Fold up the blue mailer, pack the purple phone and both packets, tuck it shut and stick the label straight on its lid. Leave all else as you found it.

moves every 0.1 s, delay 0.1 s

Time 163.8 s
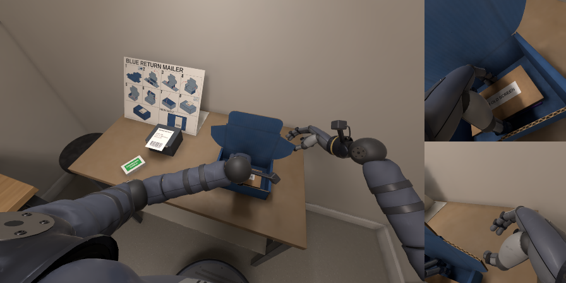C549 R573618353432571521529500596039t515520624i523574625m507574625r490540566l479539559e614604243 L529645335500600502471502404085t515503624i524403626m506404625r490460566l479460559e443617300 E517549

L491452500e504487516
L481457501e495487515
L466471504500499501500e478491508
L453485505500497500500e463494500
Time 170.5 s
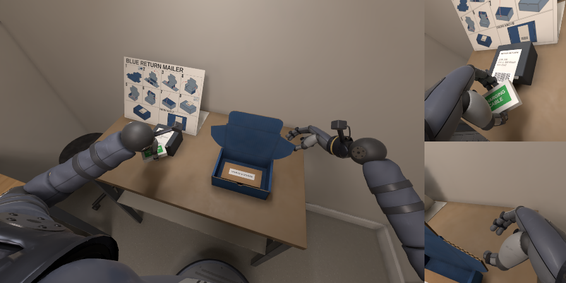C549 R573618353432571521529500596039t515520624i523574625m507574625r490540566l479539559e614604243 L450622344498600502540502408046t515485624i524424625m506424625r490458556l478458551e390598286 E517549

L553500493500517499500
L553500493500517500500e532513520
L553500494500518500500e533510520
L553500494500518499500e534509518
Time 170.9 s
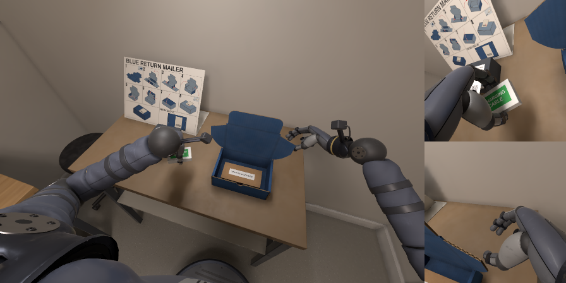C549 R573618353432571521529500596039t515520624i523574625m507574625r490540566l479539559e614604243 L474622341499600502514502401046t515485624i524424625m506424625r490458556l478458551e405605295 E517549

L553500493500518499500
L553500494500518500500
L553500494500517500500
L553500494500515499500
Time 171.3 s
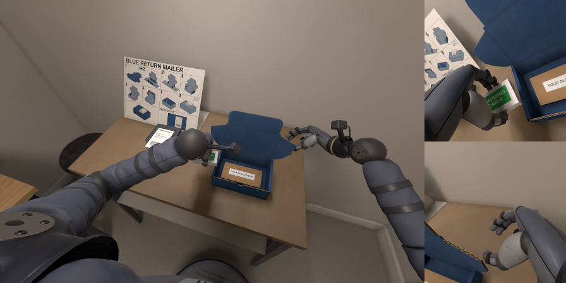C549 R573618353432571521529500596039t515520624i523574625m507574625r490540566l479539559e614604243 L498622339499600502486502401046t515485624i524424625m506424625r490458556l478458551e421609302 E517549

L553502494500511499500
L551505494500508499500e541501508
L546514494e535502503
L538524496
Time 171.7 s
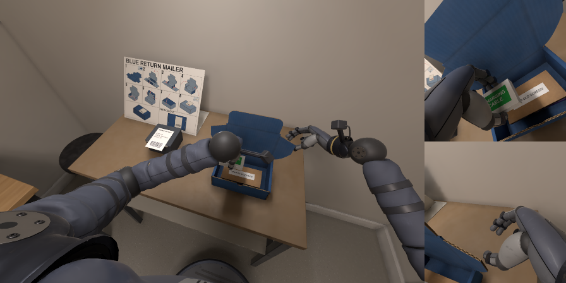C549 R573618353432571521529500596039t515520624i523574625m507574625r490540566l479539559e613604243 L521624336500600502471502404046t515485624i524424625m506424625r490458556l478458551e439611307 E517549

L522535498
L506541499
L498534500
L497521500
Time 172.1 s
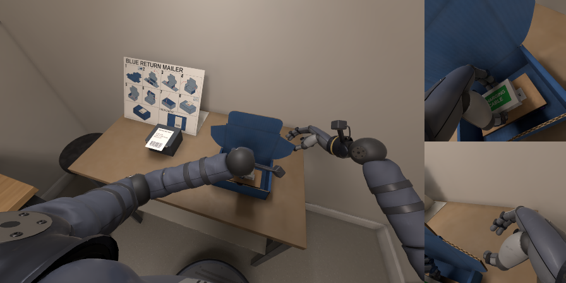C549 R573618353432571521529500596039t515520624i523574625m507574625r490540566l479539559e613604243 L530639335500600502471502404046t515485624i524424625m506424625r490458556l478458551e445614303 E517549

L499510500
hold
hold
hold
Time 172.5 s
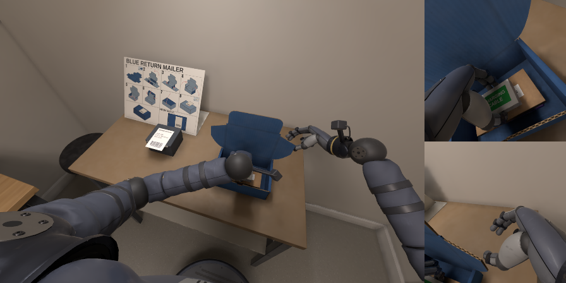C549 R573618353432571521529500596039t515520624i523574625m507574625r490540566l479539559e614604243 L530642336501600502471502404046t514485624i524424625m506423625r490458556l478458551e444616302 E517549

L499503500t502482497i500508499m500509498r500499500
Lt500494500i500503500m500503500
Lt500501500i500499500m500499500r500501500
Lt500502500i499498500m500498500r500501500
Lt500503500i500497500m500497500
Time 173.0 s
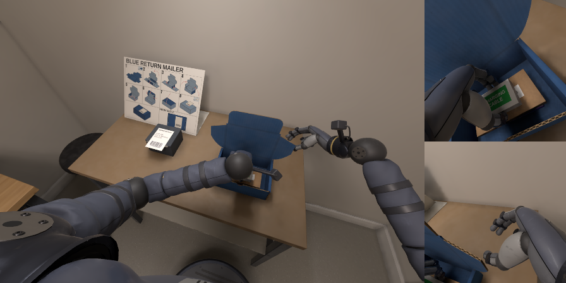C549 R573618353432571521529500596039t515520624i523574625m507574625r490540566l479539559e614604243 L530642336501600502471502404049t514486624i524422625m507421626r490458556l478458551e444616302 E517549

Lt500505500i500496500m500497500
Lt500507500i500494500m500494500r500500503l500502504
Lt501508500i500496500m500496500r500501504l500501503
Lt501508501r500501507l501502506
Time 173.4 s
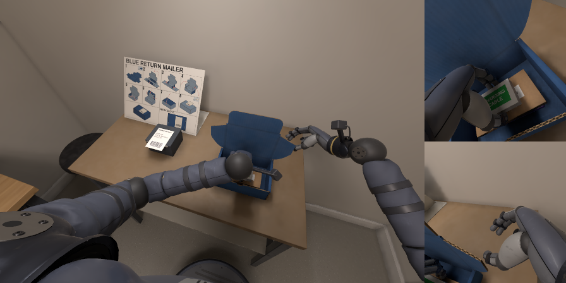C549 R573618353432571521529500596039t515520624i523574625m507574625r490540566l479539559e614604243 L530642336501600502471502404056t514487624i524416626m507416626r490459558l478460553e444616302 E517549

Lt501508501
Lt501507500r500500504l501501504
Lt501507500r500500502
Lr500500502l500500502
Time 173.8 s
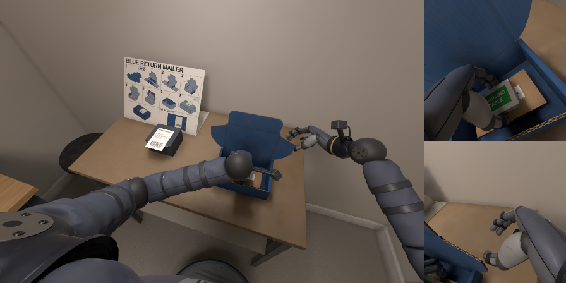C549 R573618353432571521529500596039t515520624i523574625m507574625r490540566l479539559e614604243 L530643336501600502471502404062t515493624i524416625m507415626r490459564l479461558e444616302 E517549

Lt500502500l500500501
Lt500501500
L499502499t500500499
R500500498 L499505499t500499500
R498500495 L499508500
R494500486 L499508500
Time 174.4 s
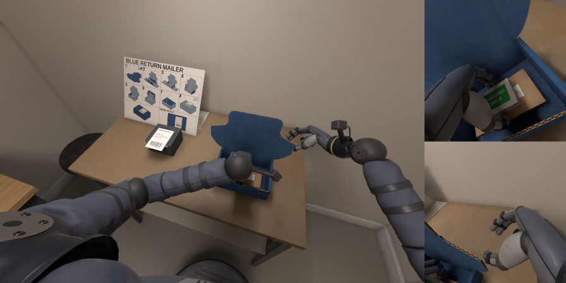C549 R573618352432571521529500596039t515520624i523574625m507574625r490540566l479539559e614604242 L530643335501600502471502404063t515493624i524416625m507415626r490459566l479461560e444616301 E517549

R489501478 Lt500499501
R484501477 Lt501498501
R480500480t500499500
R475500487t500498501
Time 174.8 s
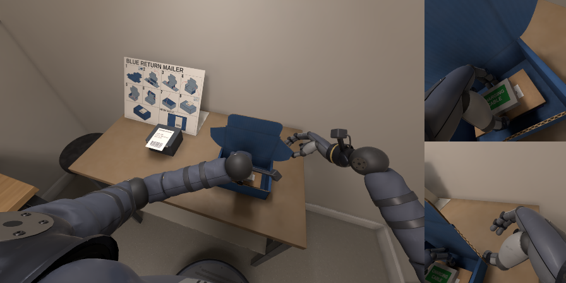C549 R568618344433571521530500596038t515521624i523574625m507574625r490540566l479539559e615606236 L530643336501600501471502404063t514493624i524416625m506415625r490459566l479461560e444616302 E517549

R471501495t501497501
R470501505t503496501 Lt501494500i500503500m500503499r500500499l500500499
R473501511 Lt501490500i500505500m500505499r500500497l501500497
R483500509t504496501 Lt501488500i500506500m500506499
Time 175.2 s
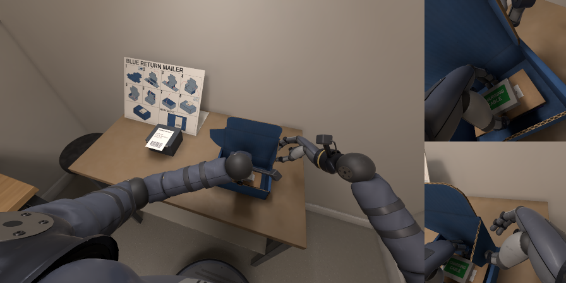C549 R557618341433571521529500596038t513521624i523574625m507574625r490540566l479539559e611610237 L530643336501600501471502404062t514493624i524416625m506415625r490459566l479461559e444616302 E517549

Lt501490500i500503500m500504500r500500497l501499497
Rt504499500 Lt501492500r500500497l501500497
Lt501494500i500501500m500503500
Rt502501500i500498500m500498500 Lt501496500i499500500m500502500r500499498l500499498
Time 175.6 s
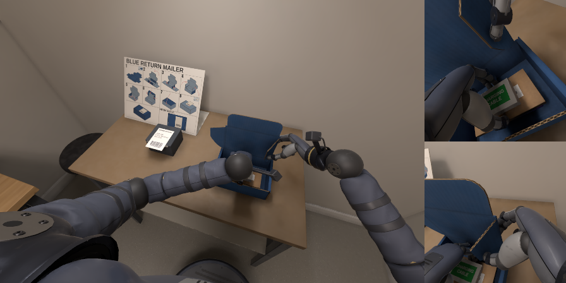C549 R553618343432571521529500596042t515517625i523574625m507574625r490540566l479539559e609611240 L530643336501600502471502404060t514492624i524418626m506416625r490459562l479461556e444616302 E517549

R499501503t500501500i500489500m500489500 Lt501497500l499499500
R498501503i500488500m500488500 Li500499500m500501500r500499501l500499501
R497501503t500503500i500494500m500495500 Lt501497500r500500502l500500502
R496501504t501510499i500502499m500502499r500500499l500500499 Lr500501503l500500502
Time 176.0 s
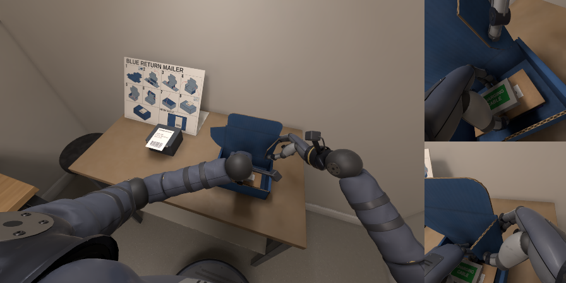C549 R552618344432571521529500596033t515518625i524566626m507566626r490540566l479539559e608611240 L530643336501600502471502404060t514493624i523418625m506417625r490459560l479460554e444616302 E517549

R496500504t502512498r500501498 Lt501498501l500501502
R497500503t502513498i500498499m500497499r500500497l500501498
R497501503t501508499i499494499m499494499 Lr500500501
R497501504t500507499i499493499m499493498r500500498l501501498 Ll500500501
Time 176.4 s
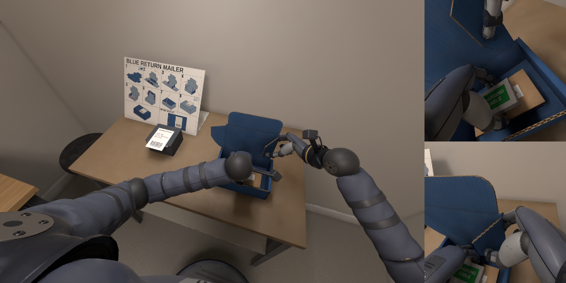C549 R551618344432571521529500596027t515525624i524568625m507568625r490540564l478539558e607611241 L530643336501600502471502404061t514493624i524418625m506416625r490460563l479461557e444616302 E517549

R496500504t500508499i499494499m500494498 Lr500500501
R496500503t500509498i500494499m500494498r500501499
R497501502t501510498i500494499m500494499r500501499
Rt502510498i500494499m500494499l500500499
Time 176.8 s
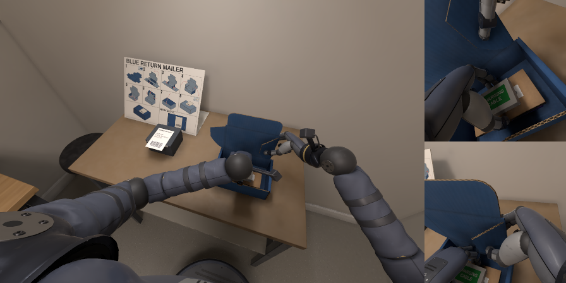C549 R550617345432571521529500596017t514530624i523561624m506562623r490541562l479540556e606612243 L530643336501600502471502404061t514493624i524418625m506417625r490460564l478461558e444616302 E517549

Rt501510498i499494499m500494499r500500499
Rt501511497i499494498m500493498
Rt501511497i499493498m500493498r500500499 Lr500500501l501500501
R501501500t500505498i500497499m500496499
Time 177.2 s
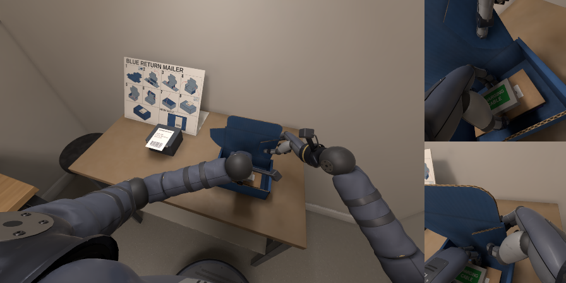C549 R549618345432571521529500596006t515536623i523556624m506557623r490541561l479540555e606612243 L530643336501600502471502404061t514493624i524418625m506417625r490460564l478461558e444616302 E517549

R505501497t500499500i500501500m500501500r500500501
R510501494t500496500i500503500m500503500r500500501
R515501491t500495501i500504501m500504500
R521500489t500496500i500504500m500503499
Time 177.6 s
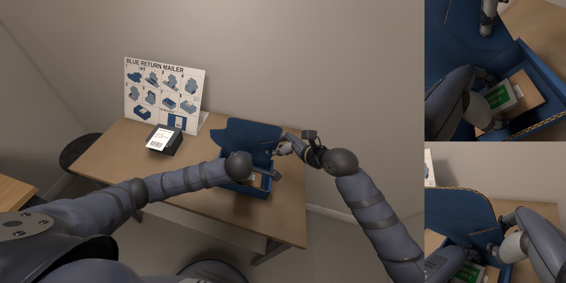C549 R551618344432571521529500596010t515534623i523558624m507560624r491541562l479540555e608611241 L530643336501600502471502404061t514493624i524418625m506417625r490460565l479461559e444616302 E517549

R529501490t500494500i500506500m500506499l500500501
R529501488500498498500t500489501i500512500m499512500r500500502l500500502 L498502500
R516501481501495493500i500512501m500510502 L498486500e501495507
R502501473501493489500i501507501r500500502l500500502 L498469501m500501500
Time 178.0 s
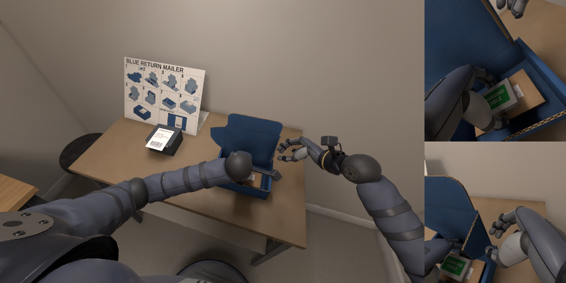C549 R562618339433572520528499596026t515526623i523567624m506568624r491541562l479540556e614607233 L530643335501600501471502404060t515492624i524418625m506416625r490460565l479461559e444616302 E517549

R497500470502492488500r499500502 L496460500i500498500m500498500r500500501l500500501
R497500469502491488500t500498500m500501500 L490463500
R498501470502491488500l500499501 L479473502
R497502471502491488500r500499501 L468482504
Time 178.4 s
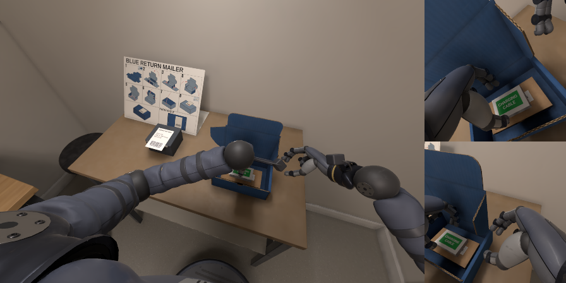C549 R563618326445582515516493598039t515520624i524574625m507574625r490541565l478540558e620602224 L527628336501600502471502404060t515491625i524416625m506416625r491460566l479461559e445612306 E517549

R496502471502491488500 L461489504
R494502475501492487500l501500501 L460493505499501498500e459493497
R488502486498495486500 L462494507497504492500
R483503496496498486500 L463495510496507487500
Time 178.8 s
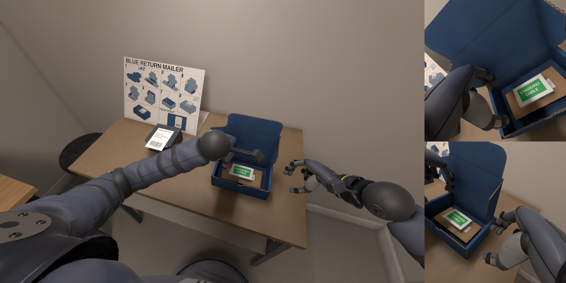C549 R562619313460591512501488599040t515519624i524574625m506575625r490540566l478539559e625597217 L512622337502600502470502405061t515491625i524416625m506415625r490460566l479461560e431610306 E517549

R480504501496499486500 L463495512496508485500
R480504501496499485500 L463495511496508484500
R479503500495499485500 L464495510496507484500
R476503502496499486500 L469495514496506485500
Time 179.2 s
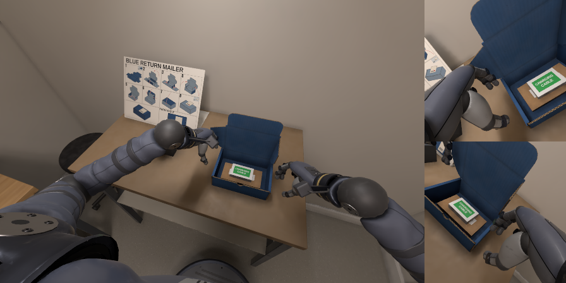C549 R555621311481598505497494600040t515519624i524574625m506575625r490540566l479539560e619603230 L496619341524597494460504408061t515491625i524416625m506415625r490460566l479461560e405604296 E517549

R470505508496499488500 L478496524495503484500
R464506514497498491500 L490498535493499484500
R462506520499498495500e467506539 L504501543492496486500
R468507525500496499500e474502530 L513502548491494487500
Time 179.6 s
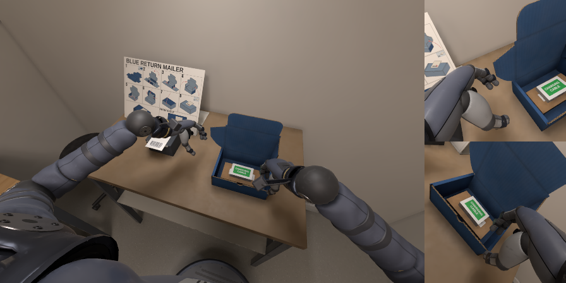C549 R542623315499600500495500600040t515519624i524574625m506575625r490540566l479539560e606608250 L487617352545588485457507410061t515491625i524416625m506415625r490460566l479461560e393598290 E517549

R482511533500491500500 L517502548491492487500
R494517536500489500500 L522501542492493489500
R501524533500490501500 L531501528494495492500
R503525525501493501500 L532501514496496495500
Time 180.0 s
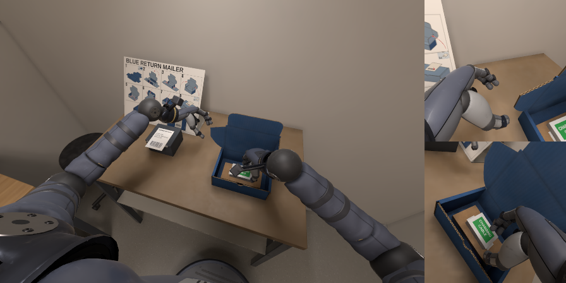C549 R533629328501600499484501599040t515519624i524574625m506575625r490540566l479539560e598608260 L495617372563575480467502406061t515491625i524416625m506415625r490460566l479461560e406603299 E517549

R503514512 L519501504
R501504502 L506500500500499499500
L500499499
hold
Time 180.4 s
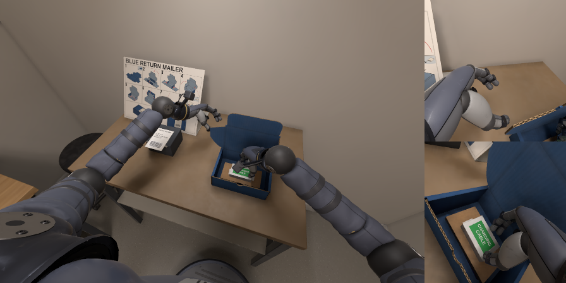C549 R533635335500600499477501597040t515519624i524574625m506575625r490540566l479539560e597608260 L503618376568571479471500404061t515491625i524416625m506415625r490460566l479461560e414605302 E517549

hold
hold
R502500500 L500501499
hold
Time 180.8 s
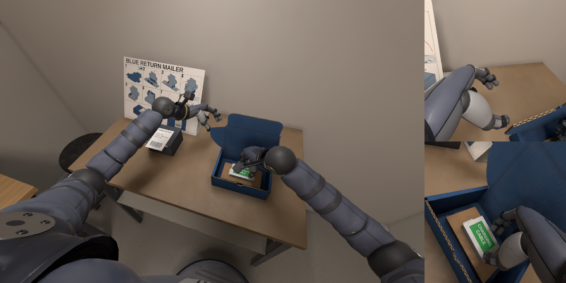C549 R533635335500600500477500597040t515519624i524574625m506575625r490540566l479539560e597608260 L503618376568571479471500404061t515491625i524416625m506415625r490460566l479461560e414606302 E517549

L500500500
hold
hold
R500502500 L500500498t500499500i500502500m500502500
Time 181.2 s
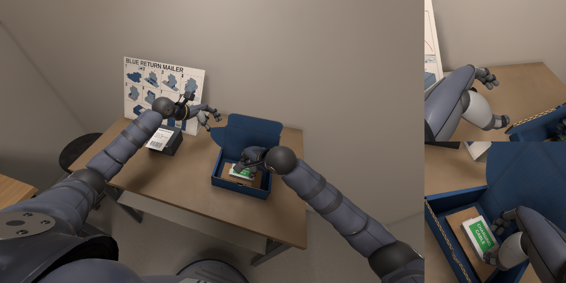C549 R534635335500600500478500597040t515519624i524574625m506575625r490540566l479539560e598608260 L503618376568571479471500404061t515491625i524416625m506415625r490460566l479461560e414606302 E517549

R500505500 L500500496t500490500i500510500m500511500
R500507500 L499500496t500497500i500502500m500502500
R500507500 L499500496t501489499i500505500m500505500r500500498l500500498
R500506500 L500500496t500497500i500504500m500504500r499500500l500501500
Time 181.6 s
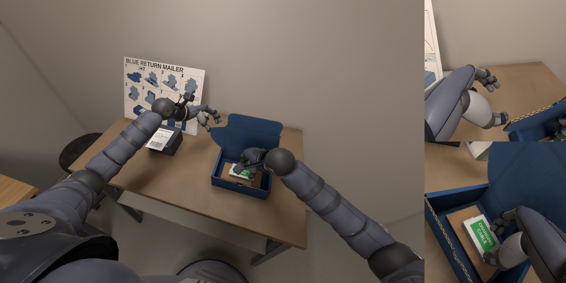C549 R534638335500600500477500597040t515519624i524574625m506575625r490540566l479539560e598609259 L503618374568571479471500404050t515485625i524421626m506421625r490460566l479461560e413606302 E517549

R500507499 L500500495t500496500m500505500l500500501
R500508499499500500500i500501500 L498500486t500496499r500500501l500500501
L497501476t501486497i499507498m500506498r500500498l500499498
L501501472t500501500i500501500m500501500r500500501l501500500
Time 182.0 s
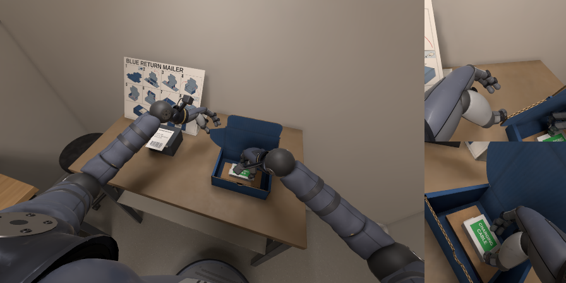C549 R534638336500600500477500597040t515519624i524573625m506575625r490540566l479539560e598609259 L503618369568571480471500404038t515478624i524426626m506425625r490460566l479461560e411606300 E517549

L507500473t500506501i500499500r500500501
Rt501501501i500502501 L514500476t500512502m500497501l500500501
L520501480t501510501
L527501486t503509501i500499500
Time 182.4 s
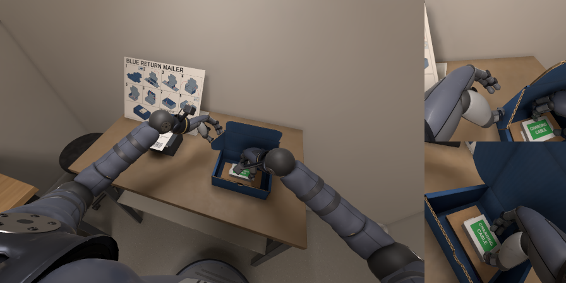C549 R534638336500600500477500597040t514519624i523573625m506575625r490540566l479539560e598609259 L506618358568571480471500404036t512477624i523426625m506426625r490460566l479461560e408609294 E517549

L529500493t505509501
Ri500503500 L519500498
Lt505502500
Lt504500500
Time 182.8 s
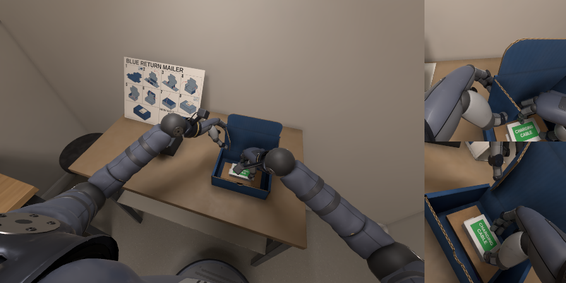C549 R533638336499600500477500597040t515520625i523574625m506575625r490540566l479539560e597609259 L515618355568571479471500404045t514486625i524426625m506425625r490460566l478461560e414612296 E517549

L501500501t503499500
Rt502500500 Lt501501500i500503500m500503500
Ri501502501 L503500501t500499500i500511500m500511500
L504500501i500511500m500512500
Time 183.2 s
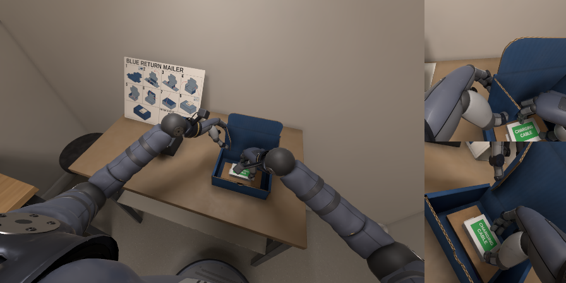C549 R534638336500600499477500597040t514520624i523574625m506575625r490540566l479539560e598609259 L515618355568571479471500404044t515486624i524427625m506427625r490460566l478461560e415612296 E517549

L504501501t500498500i500505500m500505500
Rt502500500 L504501501t501491499i500498499m500498499r500500499l500500499
L505501501r500500498
L504501501t501489499i500501499m500501499r500500497l501500498
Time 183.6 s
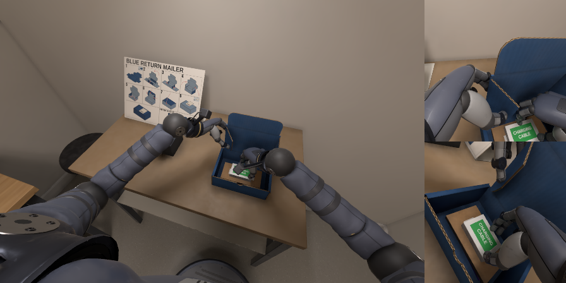C549 R534638336500600500477500597040t515519624i524574626m506575625r490540566l479539560e598609259 L517618355568571479471500404033t514482624i524434625m506434625r490460566l478461559e416612296 E517549

L504501502
L504500502
L504500501t501494499i500503500m500503500l500500499
L504501501t501493499i499504500m500503500r500499499
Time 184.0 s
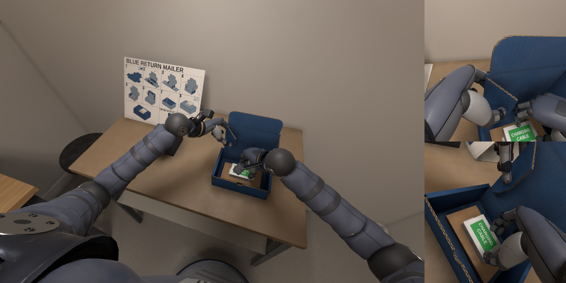C549 R534638336499600500477500597040t515519624i524574626m506575625r490540566l479539560e598609259 L518617355568571479471500404026t515476624i524435624m506435624r490460563l479461557e417612297 E517549

Lt501492499i499505500m500504499r500499498l500499498
Ri500503500 Lt501491499i499505499m500505499
Lt501491498i500506498m499506498
Lt501490498i500507499m499506499r500500499
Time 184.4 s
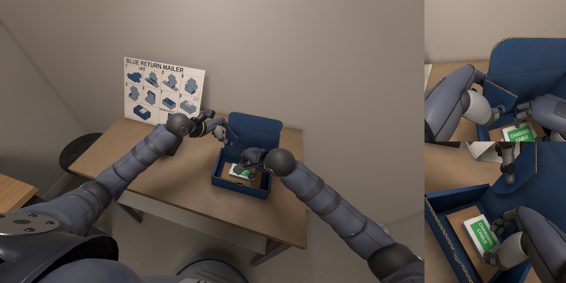C549 R534638336499600500477500597040t515519624i524574625m506575625r490540566l479539560e598609259 L519618355568571480471500404018t515471623i523438624m507438624r490459562l479460556e418613297 E517549

Rt502499501 Lt500490498i500506499m500506499r500500499l500500499
Lt500490498i499506499m500506499r500500498
Lt500489497i499507498m500507498
L499501501t500494498i499504499m500504498
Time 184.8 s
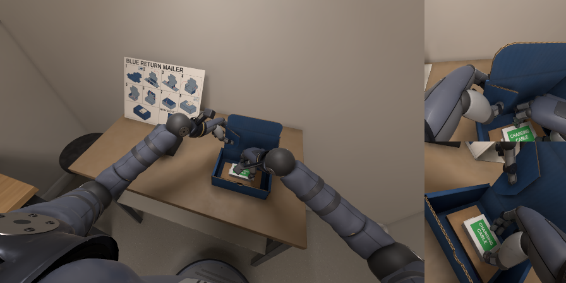C549 R534638336500600500477500597040t515520625i524575625m506575625r490540566l479539560e598609259 L519618355568571480471500404007t515465623i523443624m506442624r490459560l478460555e418613297 E517549

L494501500t500501500i500499500m500499500r500500501
L488501500t500504501i501496501m500497501
L482501500t500506500i501496500m500496500
L476500503t500505500i500496500m500497499
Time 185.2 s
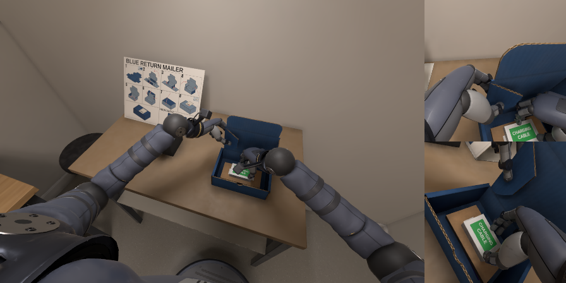C549 R534638336500600500477500597040t515520625i524575625m506575625r490540566l479539560e597609260 L515618355568571479471500404013t515467623i524440625m506439625r490459561l478460554e416612296 E517549

Rt501498500i500501500 L470497509t500506500i500494500m500494499r500500501l500500501
L469491515500500501500t500507501i500491500m500491500r500500502l500501502
L476476518501500503500i500492500m500493501r500501503l500501504
L486463515502500506500i500495501m500496501r500501503l501501503
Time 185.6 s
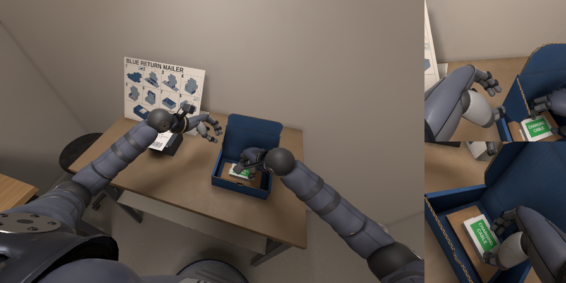C549 R534638336500600500477500597041t515519624i524575625m506575625r490540566l479539560e598609259 L503615359567572480471500404029t515475623i524432625m506431624r490459562l478460556e407608294 E517549

L494459504503501511500t500502501r500500502
L498460496504500514500r500500502l501500501
Ri501501501 L499461492504500515500l500500501
L502462492505500516500
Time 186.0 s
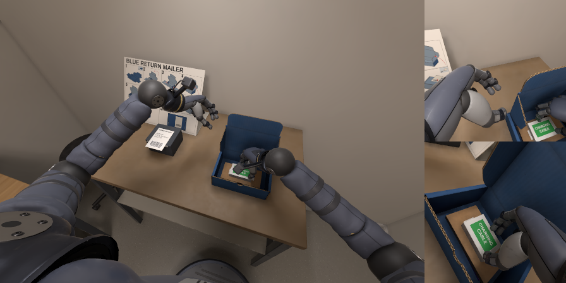C549 R534638336500600500477500597041t515519624i524575625m506575625r490540566l479539560e597609259 L500597360554583484471500404034t515478624i524428626m506429625r490460565l479461559e407598305 E517549

L514465494508499515500
L527469495511499513500
R501508499 L536474493512500511500
L540481489511500510500
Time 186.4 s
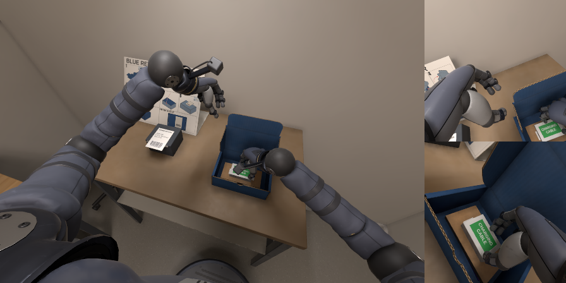C549 R534638336500600500478500597041t515519624i524574626m506575625r490540566l479539560e598609259 L507582358535594497471507405034t515478624i524428626m506429625r490460566l479461559e417588318 E517549

Ri500501500 L544492485510499508500
L540501485508499505500
Rt500500501 L523502491
L506501498501500500500
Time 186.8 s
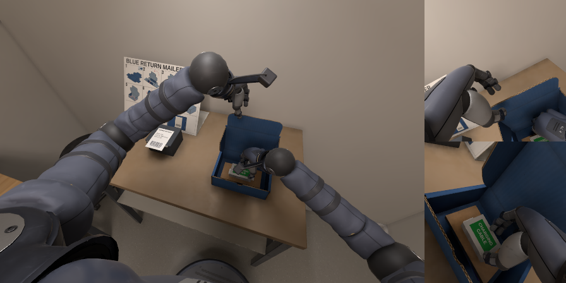C549 R533638336499600500477500597041t516519624i524574625m506575625r490540566l479539560e597609259 L523579352524596510471517406034t515478624i524428626m506429625r490460566l479461559e436583326 E517549

hold
hold
Ri500501500 L501501501
hold
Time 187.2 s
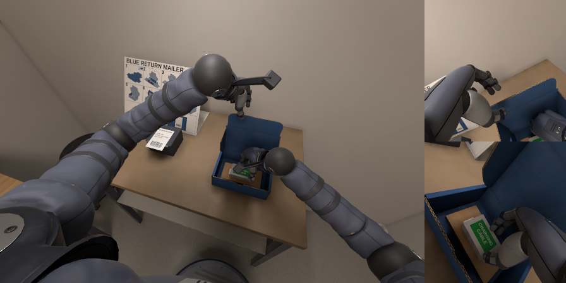C549 R534638336500600499477500597040t515519625i524574625m506575625r490540566l479539560e598609259 L524579352525596511471518406034t515478624i524428626m506429625r490460566l479461559e438583327 E517549

Rt500499500 L502501502
hold
Ri499500500
Rt500499499
hold
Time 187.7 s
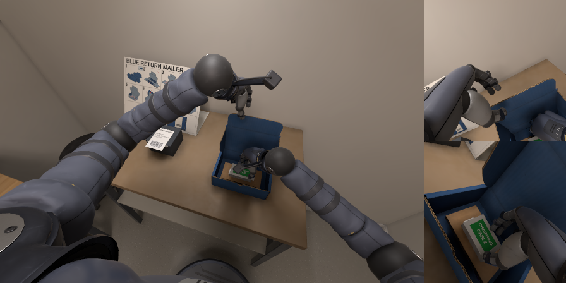C549 R534638336500600499477500597041t515519625i524575625m506575625r490540566l479539560e598609259 L524579352525596510471518406034t515478624i524428626m506429625r490460566l479461559e438583327 E517549

Lt500498500i500502500m500501500
Lt500494500i500506500m500504500
Rt501504500i500499500m500498500l500500499
Rt501509499i500496500m500495499r500501498l500500498 Lt500495500i500506500m500504500
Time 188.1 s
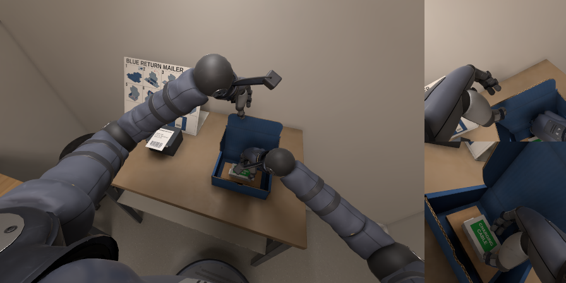C549 R534638336499600500477500597041t515518624i523574625m506575625r490540566l479539560e598609259 L524579352525596510471518406030t515476625i524431626m506430625r490460566l479461559e438583327 E517549

Rt501514498i500494499m500494498r500500497l500500497 Lt500495500i500506500m500504500
Rt501513498r500500497 Lt500496500i500506500m500504500
Rt500505500i500495500m500499500r500500497l501501497 Lt500496500i500506500m500504500
Rt499490502i500501501m500505502r500500499l501500500 Lt500495500i500506500m500505500
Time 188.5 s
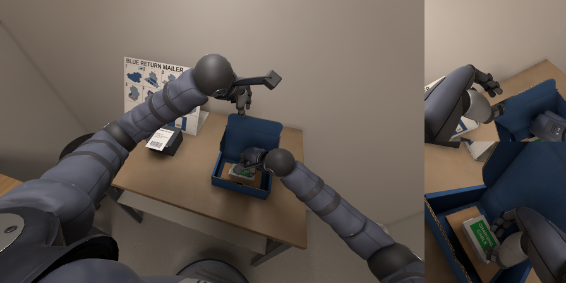C549 R534638336499600501477499597026t516530622i524573625m506569623r490540563l479539557e598609259 L524579352525596510471518406017t515469625i524439626m506436625r490460566l479461559e438583326 E517549

Ri500502501m500506502r500501503l500499503 Lt500495500i500506500m500505500
Rt499488502i500503501l500499504 Lt500495500i500507500m500505500
Rt500489502r500500502l500500502 Lt500495500i500506499m500505500
Rt500489502r500500501l500500501 Lt500495500m500505500
